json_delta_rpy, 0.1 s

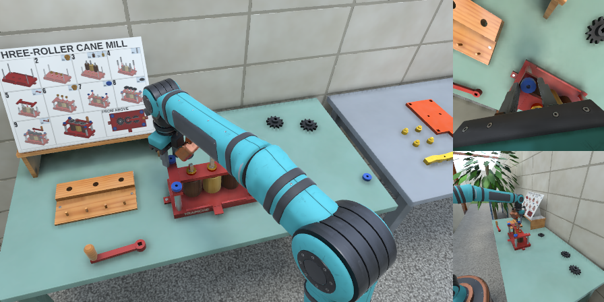R 730 -34 140, 0 0 -100, 30 -95 0, 37. Camera 127 289 869, 51 -47 -72, -65 -76 4

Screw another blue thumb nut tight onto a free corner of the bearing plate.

{"arm": {"rotation": {"roll": 0.0, "pitch": 0.0, "yaw": 11.2}, "grip": 0.39}}
